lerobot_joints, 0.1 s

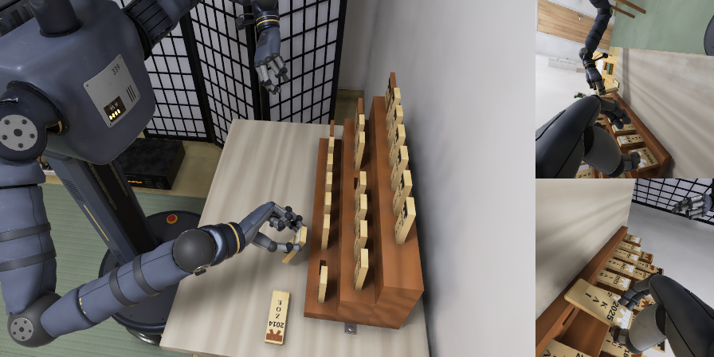R joints 26 41 -31 112 -110 40 86, 587 -101 929, 88 21 -42, -23 97 1, 30, tips 15 24 124, 23 69 125, 6 69 125, -10 43 56, -22 42 51. L joints 125 99 -119 130 114 -56 -81, 407 303 997, 54 -6 -84, 10 99 0, 44, tips 15 -17 124, 24 -76 125, 7 -76 125, -9 -40 66, -21 -39 59. Torso joints 658. Base. Camera 708 -489 1585, -27 60 -76, 93 36 -5
{"right_j1.pos": 26.4, "right_j2.pos": 40.6, "right_j3.pos": -31.4, "right_j4.pos": 111.7, "right_j5.pos": -109.7, "right_j6.pos": 39.7, "right_j7.pos": 85.9, "right_grip.pos": 31, "right_thumb_x.pos": 15.5, "right_thumb_y.pos": 24.0, "right_thumb_z.pos": 124.0, "right_index_x.pos": 23.3, "right_index_y.pos": 68.9, "right_index_z.pos": 125.3, "right_middle_x.pos": 5.9, "right_middle_y.pos": 68.8, "right_middle_z.pos": 125.1, "right_ring_x.pos": -10.0, "right_ring_y.pos": 42.5, "right_ring_z.pos": 56.1, "right_little_x.pos": -21.8, "right_little_y.pos": 41.9, "right_little_z.pos": 51.0, "left_j1.pos": 124.9, "left_j2.pos": 99.2, "left_j3.pos": -118.5, "left_j4.pos": 130.2, "left_j5.pos": 113.9, "left_j6.pos": -56.2, "left_j7.pos": -80.6, "left_grip.pos": 46, "left_thumb_x.pos": 15.2, "left_thumb_y.pos": -17.1, "left_thumb_z.pos": 124.3, "left_index_x.pos": 24.2, "left_index_y.pos": -75.8, "left_index_z.pos": 125.1, "left_middle_x.pos": 6.6, "left_middle_y.pos": -76.3, "left_middle_z.pos": 125.2, "left_ring_x.pos": -9.5, "left_ring_y.pos": -40.4, "left_ring_z.pos": 65.6, "left_little_x.pos": -21.0, "left_little_y.pos": -39.1, "left_little_z.pos": 59.2, "t1.pos": 658.2, "forward.pos": 0.0, "left.pos": 0.0, "turn_left.pos": 0.0}

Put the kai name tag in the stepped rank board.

{"right_j1.pos": 25.6, "right_j2.pos": 38.6, "right_j3.pos": -31.5, "right_j4.pos": 106.5, "right_j5.pos": -102.6, "right_j6.pos": 30.9, "right_j7.pos": 69.9, "right_grip.pos": 16, "right_thumb_x.pos": 18.3, "right_thumb_y.pos": 54.4, "right_thumb_z.pos": 113.0, "right_index_x.pos": 21.7, "right_index_y.pos": 52.9, "right_index_z.pos": 120.4, "right_middle_x.pos": 5.4, "right_middle_y.pos": 52.9, "right_middle_z.pos": 119.2, "right_ring_x.pos": -10.5, "right_ring_y.pos": 42.0, "right_ring_z.pos": 56.5, "right_little_x.pos": -21.2, "right_little_y.pos": 41.1, "right_little_z.pos": 51.7, "left_j1.pos": 124.9, "left_j2.pos": 99.2, "left_j3.pos": -118.5, "left_j4.pos": 130.2, "left_j5.pos": 113.9, "left_j6.pos": -56.2, "left_j7.pos": -80.6, "left_grip.pos": 46, "left_thumb_x.pos": 15.2, "left_thumb_y.pos": -16.8, "left_thumb_z.pos": 124.3, "left_index_x.pos": 24.2, "left_index_y.pos": -76.2, "left_index_z.pos": 125.1, "left_middle_x.pos": 6.6, "left_middle_y.pos": -76.2, "left_middle_z.pos": 125.2, "left_ring_x.pos": -9.5, "left_ring_y.pos": -40.2, "left_ring_z.pos": 65.0, "left_little_x.pos": -21.1, "left_little_y.pos": -39.5, "left_little_z.pos": 58.8, "t1.pos": 658.2, "forward.pos": 0.1, "left.pos": -0.1, "turn_left.pos": 0.0}
